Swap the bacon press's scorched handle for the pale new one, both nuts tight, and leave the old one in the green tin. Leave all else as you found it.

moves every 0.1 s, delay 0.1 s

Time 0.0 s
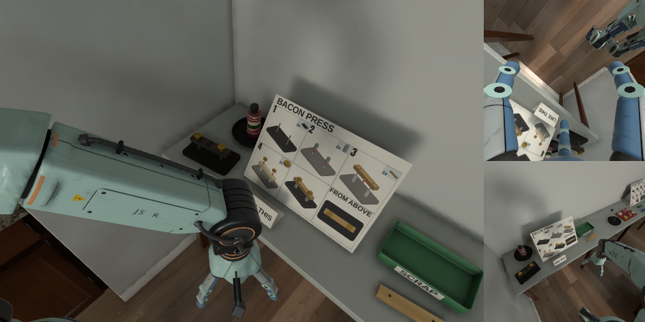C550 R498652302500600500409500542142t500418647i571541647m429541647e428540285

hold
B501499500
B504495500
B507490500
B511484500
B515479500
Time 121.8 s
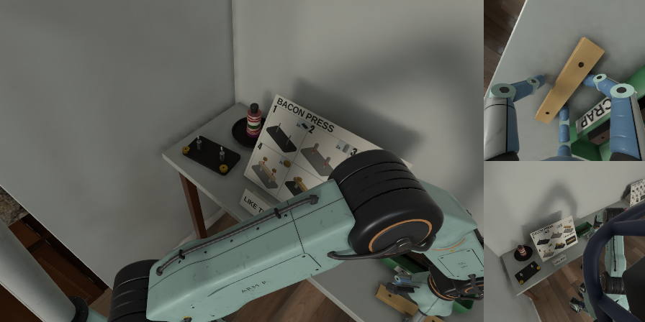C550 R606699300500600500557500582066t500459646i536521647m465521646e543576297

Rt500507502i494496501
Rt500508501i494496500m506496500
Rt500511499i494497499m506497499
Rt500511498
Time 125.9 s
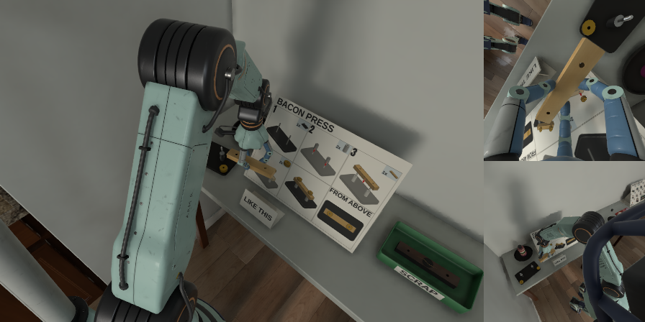C550 R503670401501600499556500583040t500476648i526517648m475517648e483554337

R461499540
R460499540
R461500539
R462502538
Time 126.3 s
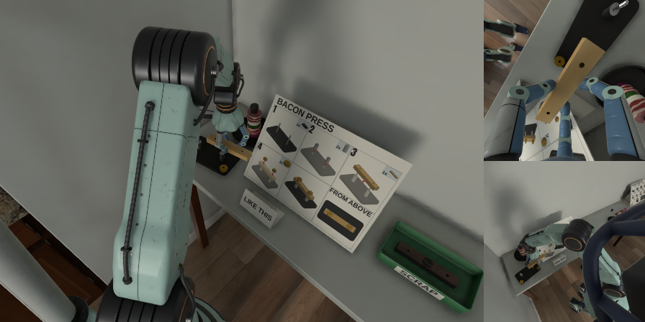C550 R488670416501600499556500583040t500476648i526517648m475517648e478559345

R467507533
R474512526
R486513515
R496511504
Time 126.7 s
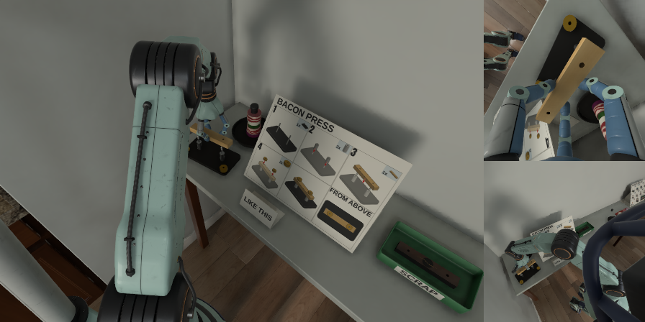C550 R473673430500600499556501583040t500476648i526517648m475517648e471569354

R500507500
R501503500
R500502500
hold
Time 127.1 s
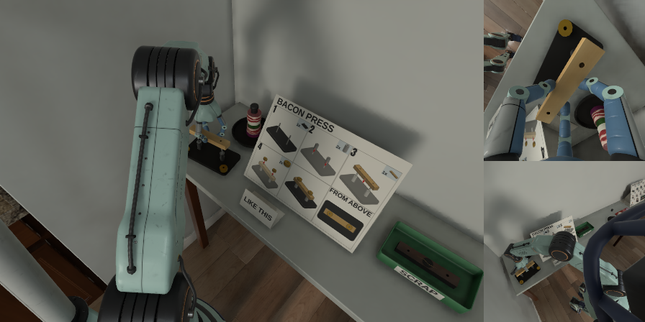C550 R472677432500600500555500583040t500476648i526517648m475517648e471571356

hold
hold
hold
R500501500501500500500
R500503499502500499500
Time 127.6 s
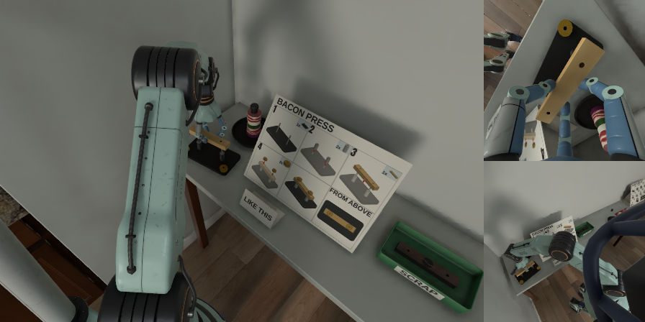C550 R472677432500600500555500583040t500476648i526517648m475517648e471571356

R500504499502500498500
R500505500
R500505500
R501505500
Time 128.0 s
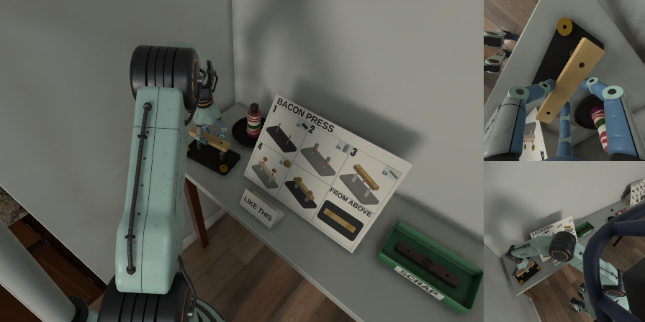C550 R472679431502600502555497583040t500476648i526517648m475517648e471571356

R500505500
R500505500
R500506500
R500506500
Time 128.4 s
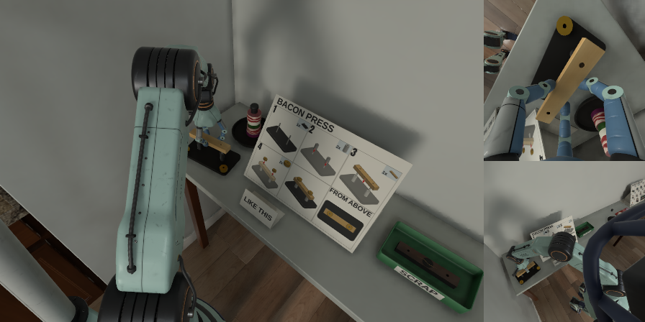C550 R473681432502600502555497583040t500476648i525517648m475517648e471572357

R500505500
R500505500
R500505500
R500506500
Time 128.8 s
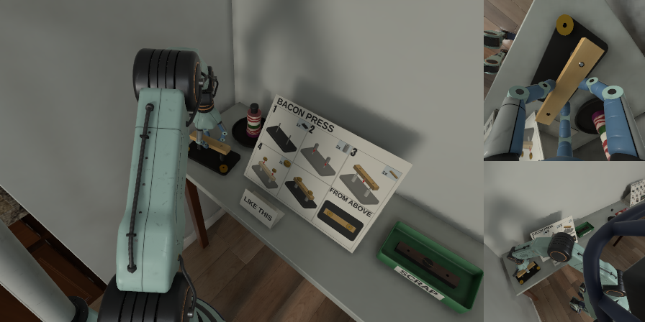C550 R473684431502600502555497583040t500476648i526517648m475517648e471573357

R500505500
R500505500
R500505500
R500505500
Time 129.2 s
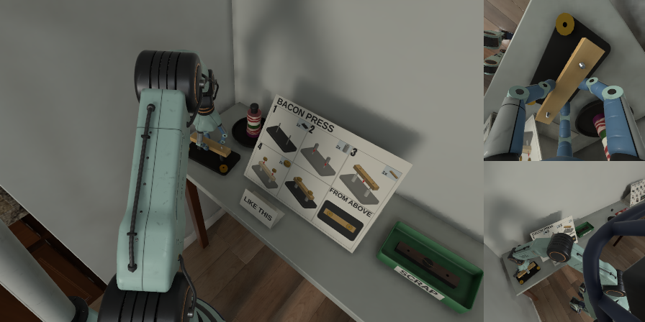C550 R473686432502600502555497583040t500476648i526517648m475517648e471575358

R500504500
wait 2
R500501500t500509497i497494499m503495499
Rt500499500i499500500m500499500
Rt500498500i502501500m498501500
R500499500t500496500i504502500m496502500
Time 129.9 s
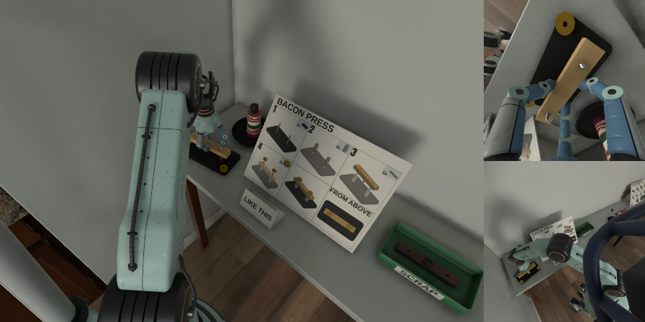C550 R473687432502600502555497583041t500475648i525517648m475517648e471575359

R500491500t500489499i508503499m492503499
R500482500t500489499i507502499m493502499
R500476499500498500500t500494499i502499499m498499499
R501475498500494501500t500500499i498498499m502498499
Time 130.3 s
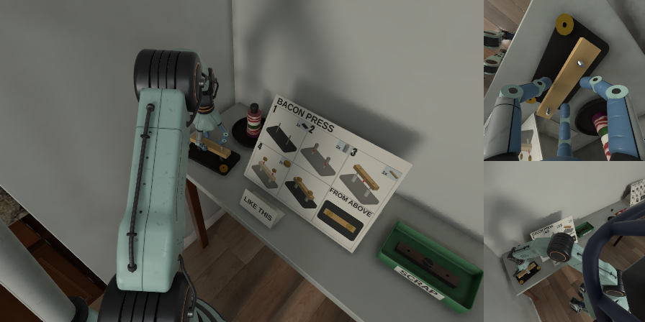C550 R473682431502600502555497583058t500464647i532520647m468520647e471572356

R503478495499480501500t500502500
R506483491499465500500i498498500m502498500
R508489486499453499500t500501500
R510495482499446499500
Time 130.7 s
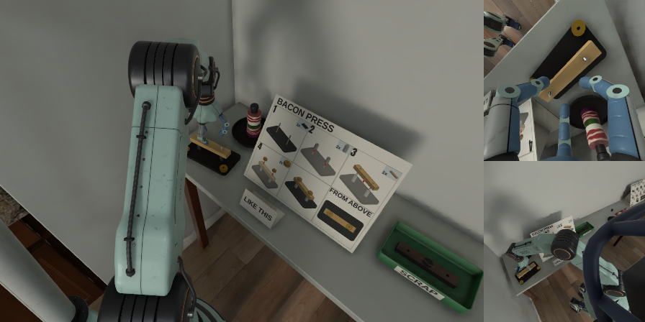C550 R474674429500600502528498596053t500465647i530518646m470518646e472567353

R510499481499444500500
R510502482499444500500
R511503481499443500500
R511503481499443500500
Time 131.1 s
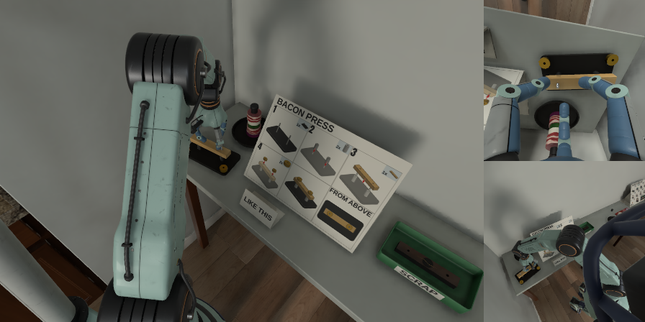C550 R479673420499600501439498579052t500466646i529517647m470517647e475561347

R510503482500444499500
R510506482500443499500
R507511486499446499500
R505516490499452499500
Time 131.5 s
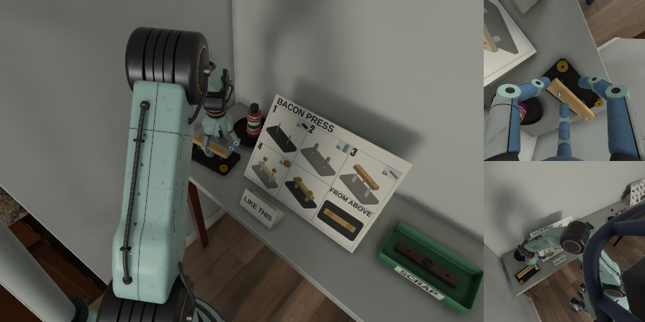C550 R483675413499600501401499517052t500466646i529517647m470517647e476559344

R503515496500467499500
R501512499500482500500
R500507500500492500500
R500503500
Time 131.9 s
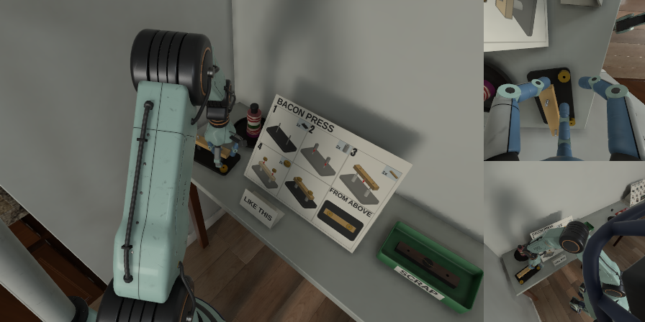C550 R484681411499600500407499464052t500466646i529517647m471517647e477561346

hold
hold
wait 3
R500510500t500501499i498499499m502499499
R500520501t500507498i491495497m509495497
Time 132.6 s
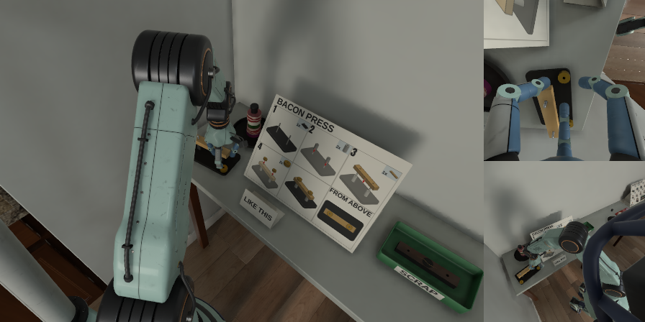C550 R484682411500600500407500463052t500466646i529517647m471517647e477562347

R500527501t500504500i496498500m504498500
R500528501t500503501
R500520500t500502500i497498500m503498500
R500511500t500510497i487493495m513492495
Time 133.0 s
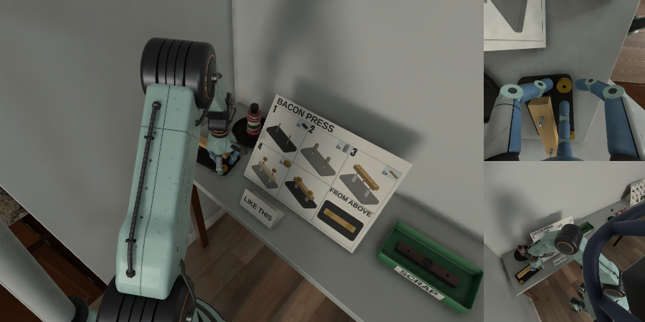C550 R484694411500600500407500463042t500471646i525514646m475514646e478568352

Rt500500501i501500500m499500500
R500501500t500498501
Ri508504503m492505503
Ri503502501m497502501
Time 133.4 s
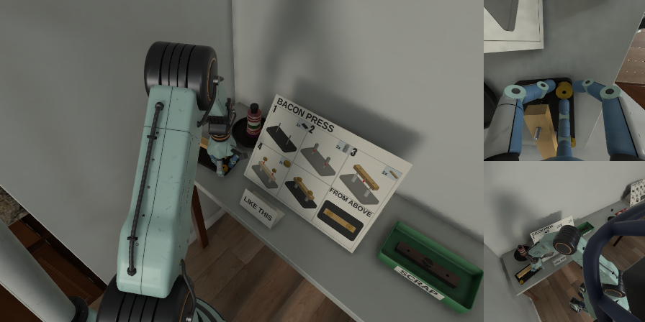C550 R484695411500600500407500463038t500472646i523513646m477513646e478568353

Rt500506500i496498500m504498500
Rt500511500i490495500m510494500
R500500500500501500500t500511500i490495500m510494500
Rt500501500i499499500m502499500
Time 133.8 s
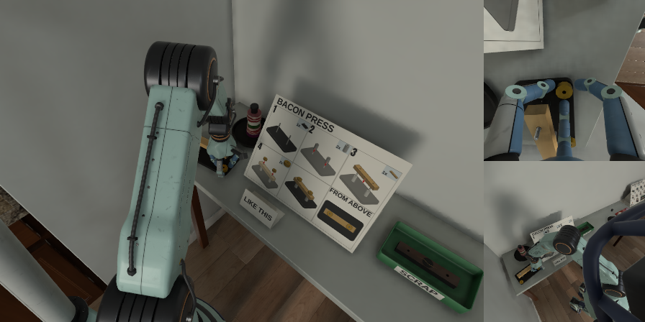C550 R484695411500600500407500463033t500477646i522512646m478512646e478568353

Rt500504498i495497497m505497497
Rt500508496i490494494m510494494
Rt500511495i487492493m513493493
Ri488493494
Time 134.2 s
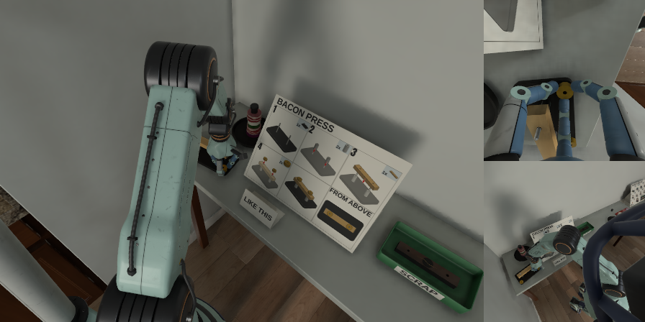C550 R484695411500600500407500464023t500481646i518510646m483510646e478568353

R500499500500499500500t500509496
R500491500
R500481500
R500472499i488494495
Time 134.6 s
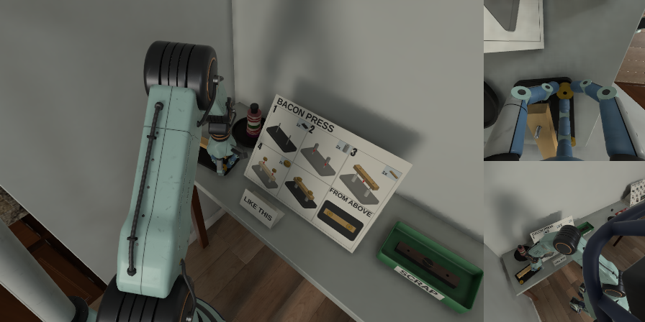C550 R484694411500600500407500463022t500482645i517509645m483510645e478567352

R500466500500499500500
R500467501500494500500
R499472502499487500500
R498477508499473499500
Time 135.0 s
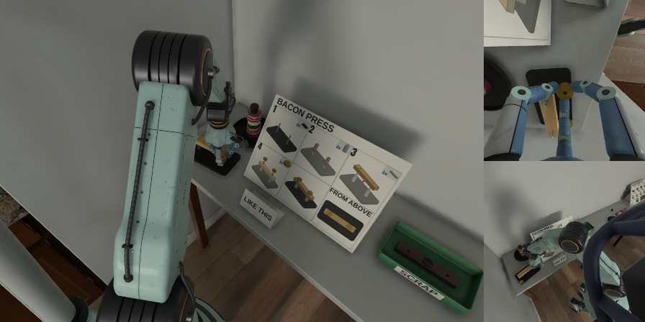C550 R484680411500600501409500459022t500482645i517510646m483510645e477560346

R497481515500461499500
R495490521500456500500
R494497523499456500500
R495500519500467500500
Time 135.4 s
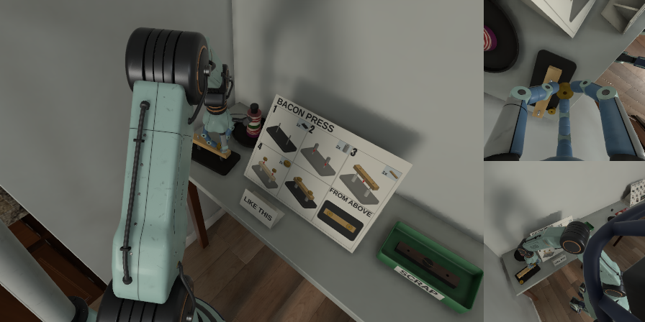C550 R482672418500600500448500414022t500482645i517510646m483510645e475561347

R497500512500481500500
R499500506500491500500
R500501503
hold
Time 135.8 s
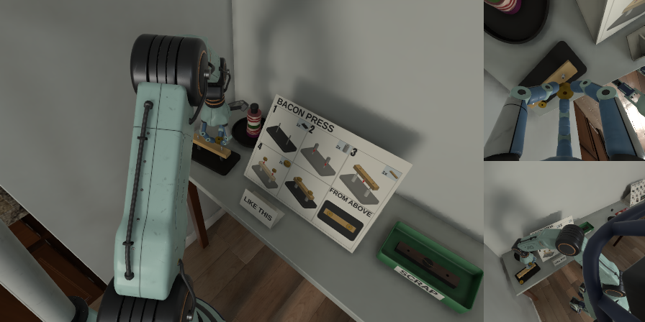C550 R481672423500600500472500404022t500482645i517510646m483510645e475564349

hold
R500499500
Ri487495494m511493495
hold
hold
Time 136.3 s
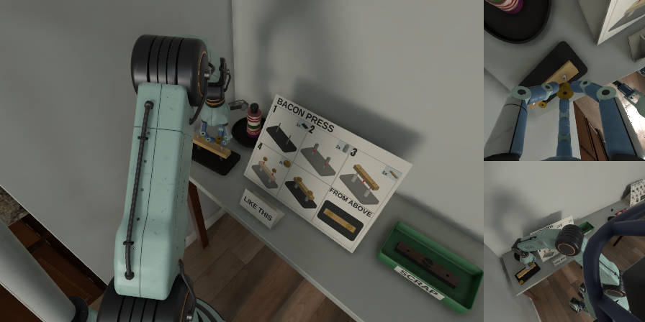C550 R481672423500600500472500404022t500482645i517510646m483510646e475564350

R500501500
R501503500
R501505501
R501506501
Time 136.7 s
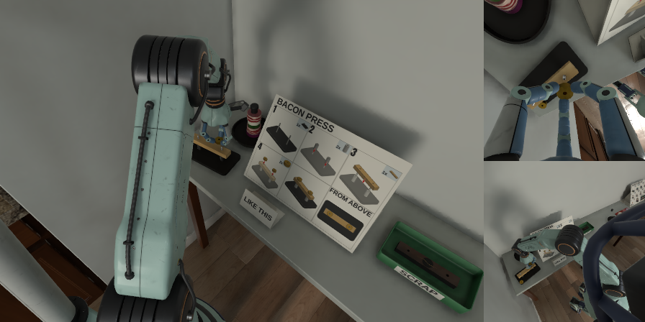C550 R482673423500600500472500404022t500482645i516511646m482509646e475564350

R502505501i489493494m513494494
R502505501
R502505501
R502506500
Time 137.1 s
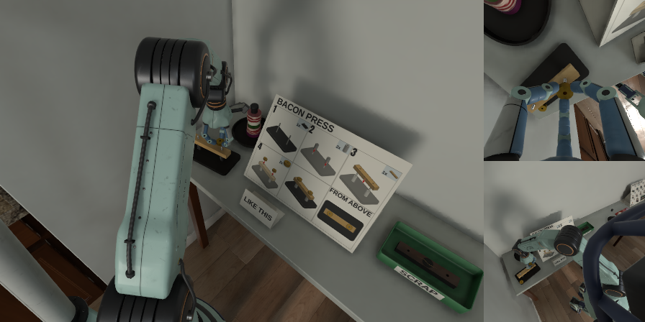C550 R482676424500600500472500404022t500482645i517510645m483510646e476566351

R501506500
R500505500
R500505500
R500505500
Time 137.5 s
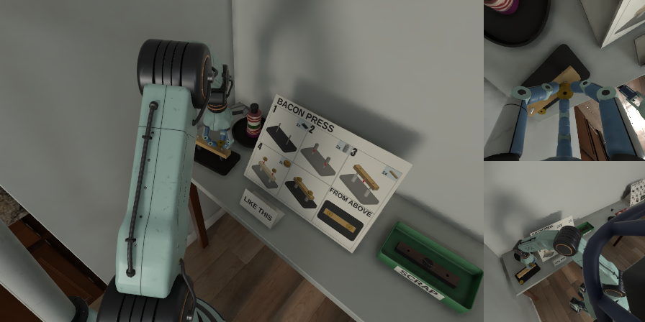C550 R483678424500600500472500404022t500482645i517510645m483510646e476567352

R500505500
R500506500
R500506500
R500505500
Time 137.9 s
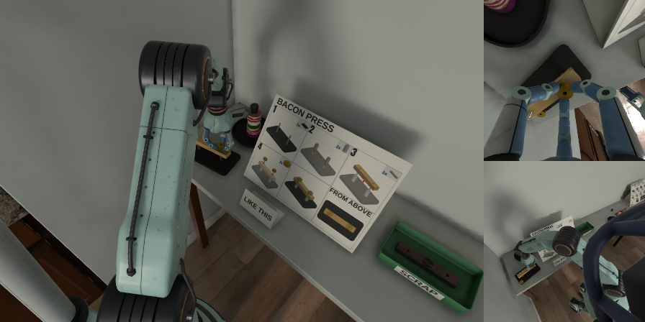C550 R483681424500600500472500404022t500482645i517510645m483510646e476568353

R500503500
hold
hold
R500501500500506501500
R500501500500515501500
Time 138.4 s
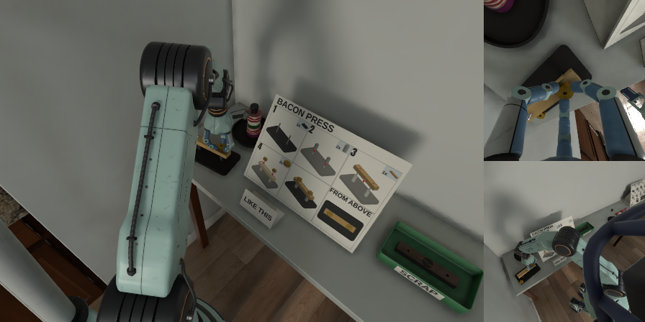C550 R483682424500600500472500404022t500482645i517510646m483510646e476569353

R500501500500532500500
R500501500500549500500
R500501499500558500500i487495494m511492494
R500501499500559500500
